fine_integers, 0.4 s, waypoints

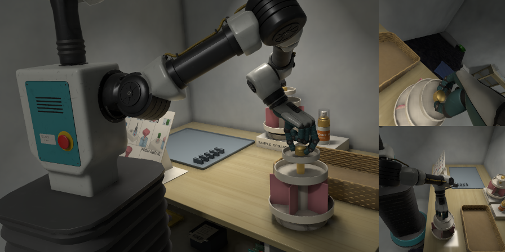R 345 -468 1025, 0 0 -100, -13 -99 0, 25, tips 15 26 124, 24 66 126, 6 66 126, -10 40 66, -22 39 60. Base. Camera -636 -663 1399, 84 47 -28, 46 -88 -9
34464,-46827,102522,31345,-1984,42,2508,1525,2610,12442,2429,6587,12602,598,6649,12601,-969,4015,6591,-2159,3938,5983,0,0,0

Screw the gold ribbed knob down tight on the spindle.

34311,-46882,102495,30376,-8021,29,887,1599,3449,12271,2344,6191,12414,602,6251,12422,-969,4015,6291,-2059,3939,5784,-10,4,-2
